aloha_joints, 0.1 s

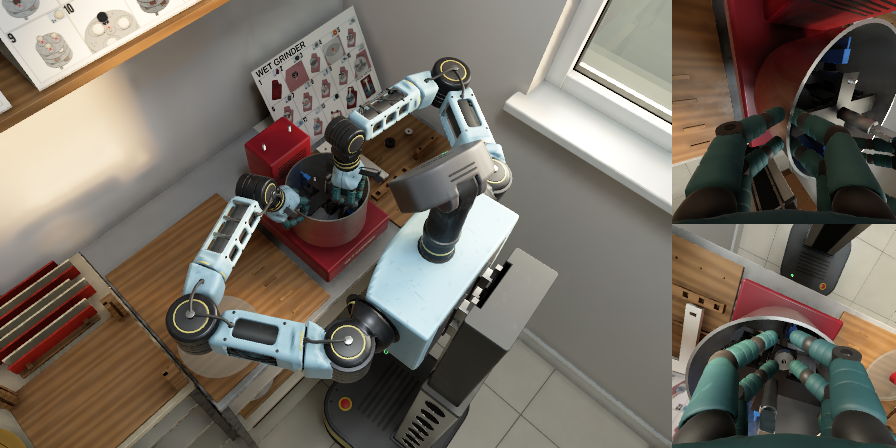R joints 98 45 -87 126 104 -96 -26, 340 -120 231, -8 -2 -100, -31 95 0, 11, tips 19 -14 131, 19 14 131, -19 14 131, -19 -14 131. L joints 92 35 -90 108 -78 65 -25, 422 -12 213, -4 -46 -89, -9 -88 46, 0, tips 19 8 131, 19 -6 130, -19 -7 130, -19 7 130. Torso joints 750. Base. Camera -90 482 1311, 32 -41 -85, -78 -63 1
[1.600, 0.618, -1.569, 1.889, -1.355, 1.137, -0.436, 0.00, 0.019, 0.008, 0.131, 0.019, -0.006, 0.130, -0.019, -0.007, 0.130, -0.019, 0.007, 0.130, 1.704, 0.786, -1.518, 2.203, 1.807, -1.668, -0.459, 0.10, 0.019, -0.014, 0.131, 0.019, 0.014, 0.131, -0.019, 0.014, 0.131, -0.019, -0.014, 0.131, 0.750, 0.000, 0.000, 0.000]

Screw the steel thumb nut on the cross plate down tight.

[1.599, 0.623, -1.566, 1.891, -1.352, 1.133, -0.437, 0.00, 0.019, -0.011, 0.121, 0.018, 0.021, 0.112, -0.020, 0.019, 0.114, -0.020, -0.023, 0.108, 1.696, 0.789, -1.525, 2.209, 1.795, -1.660, -0.457, 0.11, 0.019, -0.013, 0.130, 0.019, 0.014, 0.131, -0.019, 0.014, 0.131, -0.019, -0.014, 0.131, 0.751, 0.000, 0.000, 0.000]
